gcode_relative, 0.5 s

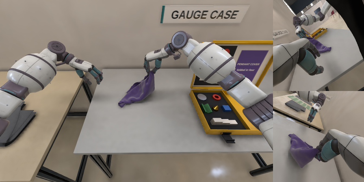R 820 -84 159, 4 11 -99, 33 94 12, 0, tips 21 44 154, 31 60 154, 10 59 153. L 774 269 119, -4 -28 -96, 12 95 -28, 45, tips 22 -25 153, 30 -90 154, 6 -91 154. Base. Head 0 45. Camera 211 1 593, 71 0 -70, 0 -100 0

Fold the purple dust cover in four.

T1 G91 G1 X-18.3 Y-55.8 Z-78.9 A-3.1 B1.2 C3.1 S0.0
T2 G91 G1 X21.5 Y-101.0 Z-11.6 A11.0 B-1.1 C4.0 S45.1
